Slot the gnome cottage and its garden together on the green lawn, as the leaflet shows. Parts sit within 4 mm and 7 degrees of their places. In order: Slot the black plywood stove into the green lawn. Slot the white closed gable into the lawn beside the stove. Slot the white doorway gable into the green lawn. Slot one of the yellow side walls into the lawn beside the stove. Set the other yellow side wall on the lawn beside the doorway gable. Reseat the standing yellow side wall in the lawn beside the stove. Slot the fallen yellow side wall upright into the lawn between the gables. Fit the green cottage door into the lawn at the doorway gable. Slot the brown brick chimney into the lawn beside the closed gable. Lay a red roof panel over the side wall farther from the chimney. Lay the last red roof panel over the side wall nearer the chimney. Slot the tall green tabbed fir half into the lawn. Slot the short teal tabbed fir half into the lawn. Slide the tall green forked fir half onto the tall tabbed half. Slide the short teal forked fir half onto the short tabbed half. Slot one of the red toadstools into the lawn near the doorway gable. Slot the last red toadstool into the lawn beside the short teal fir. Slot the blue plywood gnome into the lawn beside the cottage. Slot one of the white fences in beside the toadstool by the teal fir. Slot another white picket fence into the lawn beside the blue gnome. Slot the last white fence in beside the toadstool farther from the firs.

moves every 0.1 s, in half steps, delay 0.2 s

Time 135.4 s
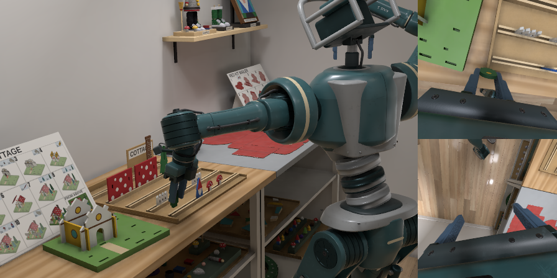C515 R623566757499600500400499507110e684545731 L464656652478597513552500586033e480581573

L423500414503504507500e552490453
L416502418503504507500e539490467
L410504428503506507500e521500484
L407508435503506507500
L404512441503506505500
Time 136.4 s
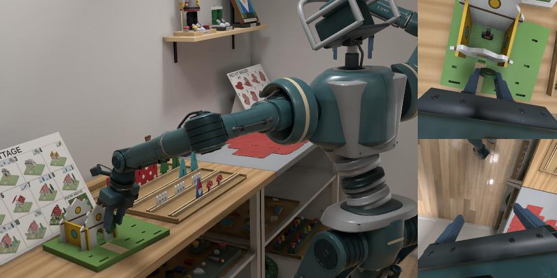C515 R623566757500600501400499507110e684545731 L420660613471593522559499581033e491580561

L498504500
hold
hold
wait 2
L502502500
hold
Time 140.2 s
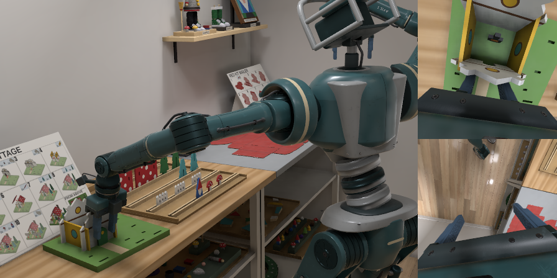C515 R623566757500600501400500507110e684545731 L418662613483598514559499581044e484582568

L566460535500518500500e528500471
L576464560500526500500
L568468580502532500500
L553472594502536498500
L539474601502538498500
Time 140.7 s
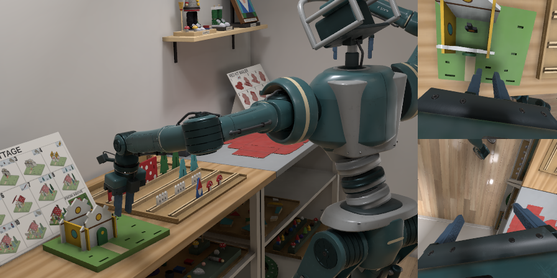C515 R623566757499600501400499507110e684545731 L434650624485597517572499569025e491580561

L533476604500538500500
L530476608500536500500
L528478609502536500500
L528480607502536498500
L528480607502538498500
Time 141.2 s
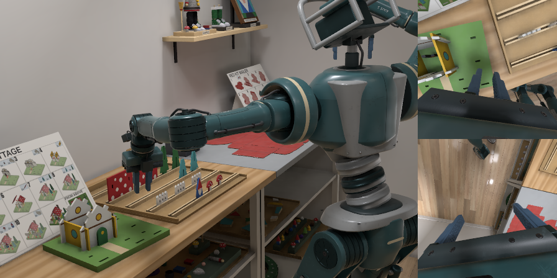C515 R623566757500600501400500507110e684545731 L443643651492597521591499542025e480581573

L526480607502536500500
L524480609502536500500
L517482609502536500500e464498591
L505482611502538500500e469496598
L489484610502536500500e473494605
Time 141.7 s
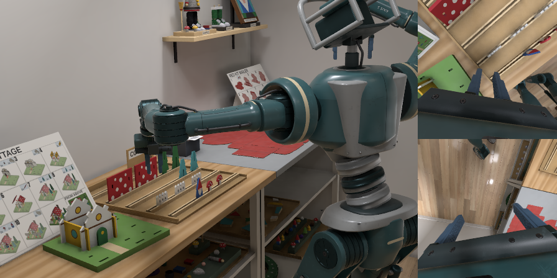C515 R623566757500600501400500507110e684545731 L449639677499597524599498513025e471582590

L477486599502530500500
L472486590502520500500
L477490565502510500500
L488496530
L497500506
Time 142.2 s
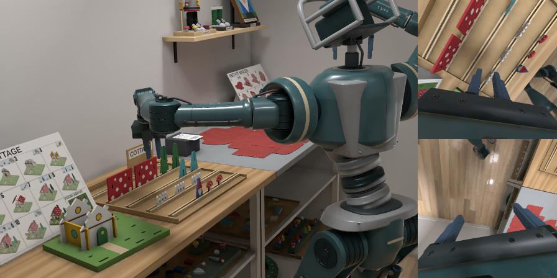C515 R623566757500600501400499507110e684545731 L445635703506597525599497486025e465581617

hold
hold
hold
L498500500
hold
L498500500
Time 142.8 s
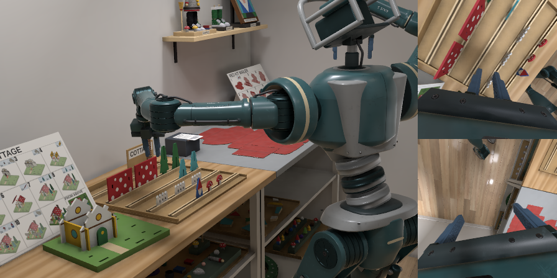C515 R623566757500600501400499507110e684545731 L444635705506597525599498486025e465581621

hold
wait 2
B508500500
B521499500
B537499501
L497504506 B549499501
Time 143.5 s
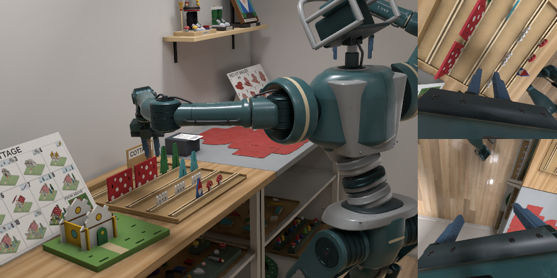C515 R623566757499600501400499507110e683545732 L443634705506597525599498486025e465581622

B558499501
B562498501
B562498501
B557498501
B548499500
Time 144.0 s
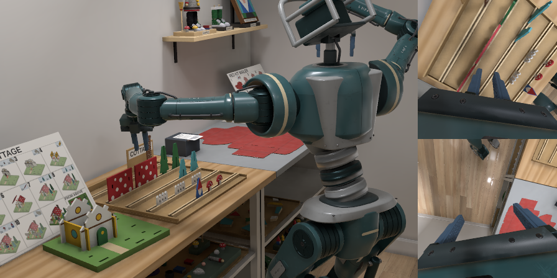C515 R609566779499600501400499507110e671545754 L430634727506597525599498486025e453581643

B535499500
B521499500
hold
hold
hold
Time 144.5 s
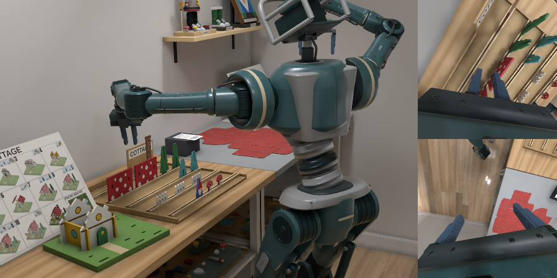C515 R598566800500600500400500507110e659545775 L419635747506597525599498486025e441581663

hold
hold
hold
hold
L508486530500508500500
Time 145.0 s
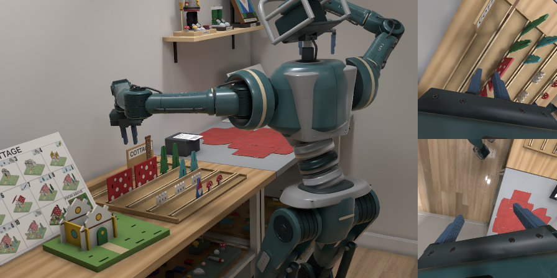C515 R598566799500600500400500507110e660545774 L419634746506597525599498486025e442581663

L516474562500518500500
L525468590502528500500
L528476599502534500500
L528490599502536502500
L527508593502534502500
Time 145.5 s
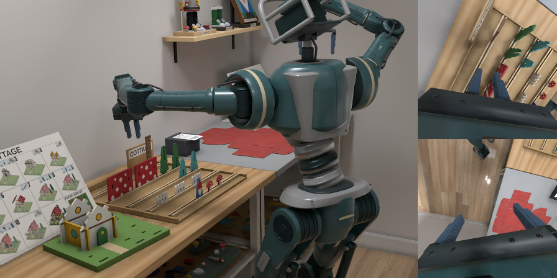C515 R598566799500600501400499507110e659545774 L423630760509596525596498472025e444580679

L522528567500524500500
L515540540500512500500
L505530515
L501512504502502502500
hold
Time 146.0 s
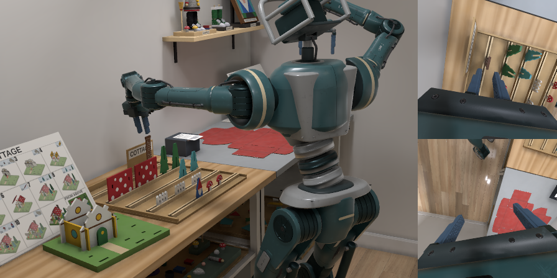C515 R598566799500600501400500507110e659545774 L428635778514596523588498452025e450583697

L500500500500500500500
hold
hold
hold
hold
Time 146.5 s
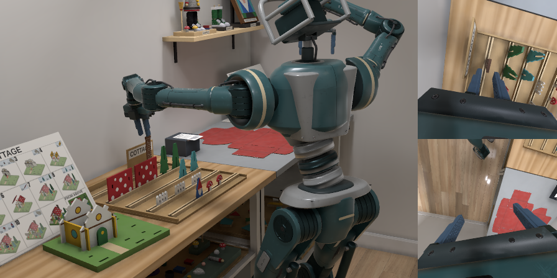C515 R598566799500600501400499507110e659545774 L428635778514596523588499452025e450583697

hold
L500498500
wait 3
L503526505
L508550510
L509558514
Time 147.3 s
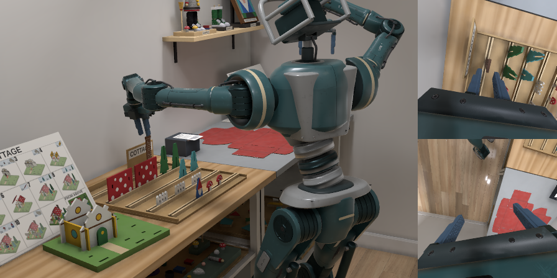C515 R598566799500600501400499507110e659545774 L428635778514596523588499452025e451583697

L506550511
L504542509
L505536507
L503524507
L503518505
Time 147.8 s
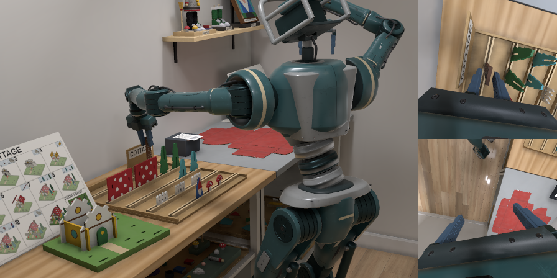C515 R598566799500600501400499507110e659545774 L430648781514596523588499452025e453589700

hold
hold
hold
L498500500502500500475
hold
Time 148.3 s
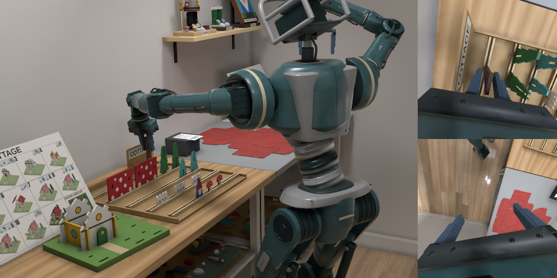C515 R598566799500600501400499507110e659545774 L430651782514596523588499452025e454590701

L500500500
hold
hold
hold
L500488498
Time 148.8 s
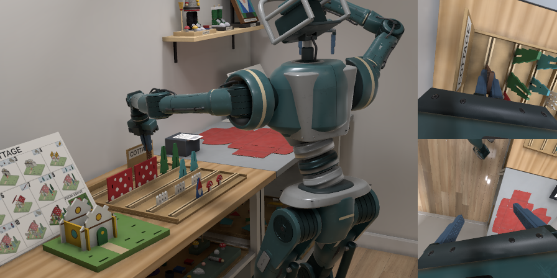C515 R598566799500600501400499507110e659545774 L430651782513596524588500452006e453591701

L499464496
L494446480
L484440456
L477442430498500498500
L472442413496502497500
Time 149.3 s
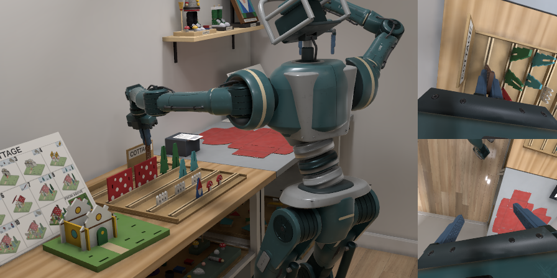C515 R598566799499600500400499507110e659545774 L429642777513596524588500452006e450586695

L470444404497504495500
L468450402
L468454400499504496500
L469458398496504497500
L469462398496504497500
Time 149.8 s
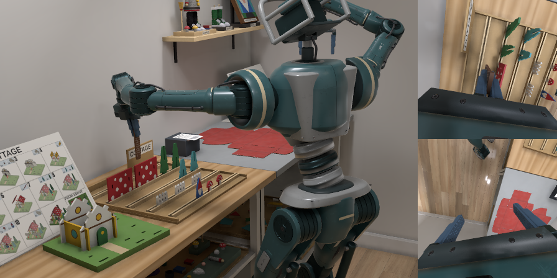C515 R598566799499600500400499507110e659545774 L421628753516596522586497450006e442581673

L467468396497504495500
L467474396
L466478393497502495500
L468484394496504497500
L468490394496504497500
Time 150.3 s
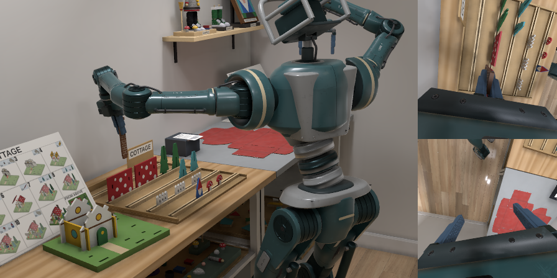C515 R598566799499600500400499507110e659545774 L413620726520596520585494447006e442579653

L466496392496504497500
L466500390497502495500
L468506392497502495500
L468512394498504498500
L470518394498504498500
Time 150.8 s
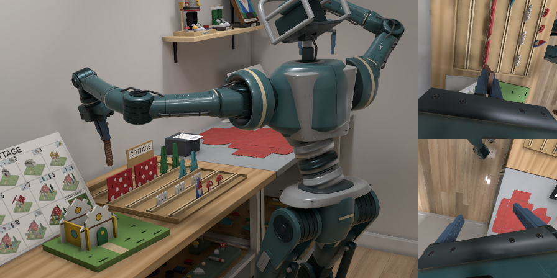C515 R598566799499600500400499507110e659545774 L406619700523596518583490445006e444580640

L470524392496504497500
L470530394
L472536395496502497500
L473540399496502497500
L474546401496504497500
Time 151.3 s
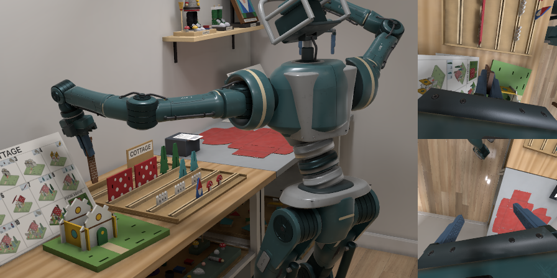C515 R598566799499600501400499507110e659545774 L397626669526595515581487443006e449581627

L478554404498504498500
L483564409498502498500
L490566427
L499562453
L505544476
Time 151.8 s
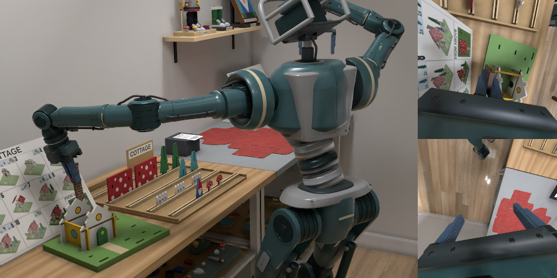C515 R598566799499600501400499507110e660545774 L392641646528595514580485441006e450582625

hold
L500504500
hold
hold
hold
hold
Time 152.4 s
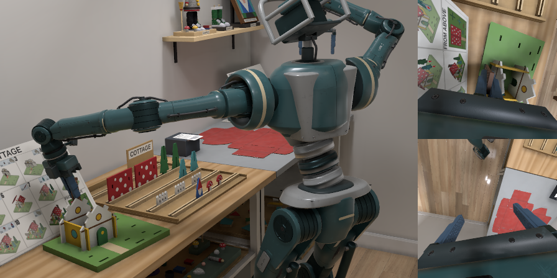C515 R598566799500600501400499507110e659545774 L393646643528595513580485441006e451582624

L502500502
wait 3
L498508498500502500500
L498514498
L500516500
L500512500
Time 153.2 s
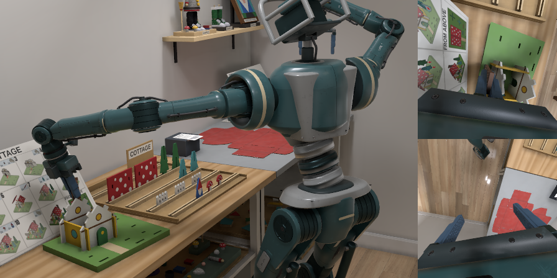C515 R598566799500600501400499507110e659545774 L393647643528595513579485441006e451582624

L500508500
L498504500
L498502502
L495502503
L493502505
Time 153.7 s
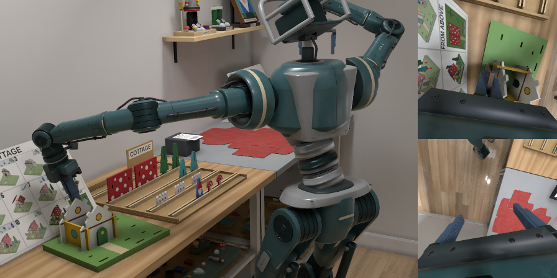C515 R598566799499600501400499507110e659545774 L393649643528595513579485441006e450583626

hold
L500502502503500505500
L502504498506500509500
L505506495510500512500
L508508491509500514500
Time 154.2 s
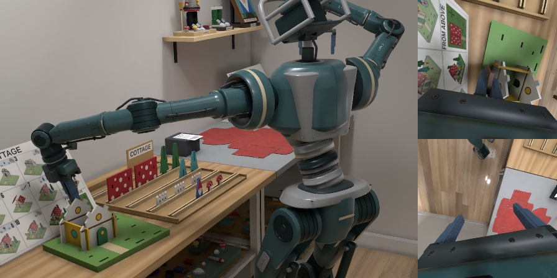C515 R598566799499600500400499507110e659545774 L392649643527595513579486441006e451583624

L510514490511500514500
L510512492509500514500
L507506495506500509500
hold
L500502500
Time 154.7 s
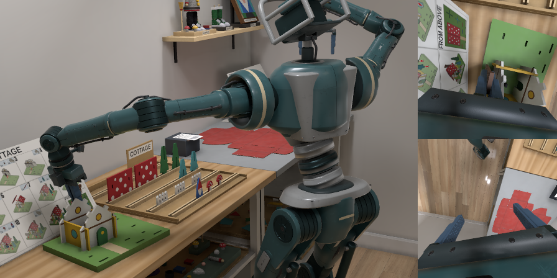C515 R598566799499600501400499507110e659545774 L395651641516596521580500440006e457579614

hold
L500502500500500500510
L500502500500500500508
hold
hold
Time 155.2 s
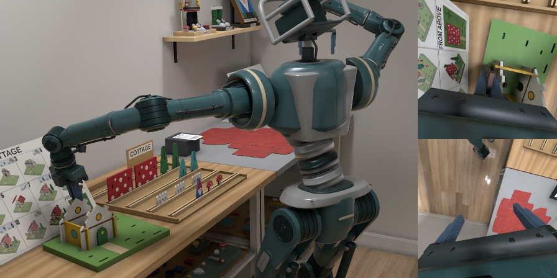C515 R598566799500600501400499507110e659545774 L395651641516596521580500440015e457579614

L500494498
L495468493
L490438488
L487420483
L488422488500500500511
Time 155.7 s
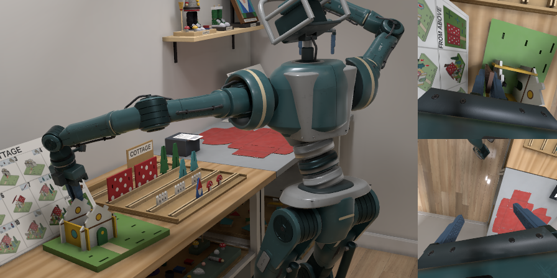C515 R598566799500600501400500507110e659545774 L394647640516596521580500440014e458579613

L499442516
L512464551498498502500
L523482580493496505500
L528494595491494506500
L531504604491494506500
